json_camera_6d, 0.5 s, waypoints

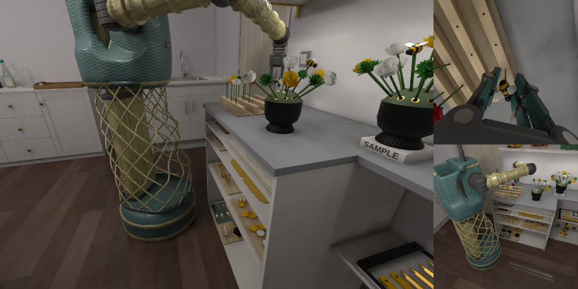R 323 -340 1078, 0 92 40, 93 15 -34, 30. Base. Camera 1146, -1 -92 -40
{"arm": {"position": [0.323, -0.340, 1.078], "rotation": [0.366, -0.374, 0.852, 0.931, 0.147, -0.336], "gripper": 0.030}, "base": [0.000, 0.000, 0.000]}

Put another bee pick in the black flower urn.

{"arm": {"position": [0.316, -0.387, 1.039], "rotation": [0.437, -0.375, 0.818, 0.899, 0.161, -0.407], "gripper": 0.027}, "base": [0.000, 0.000, 0.000]}
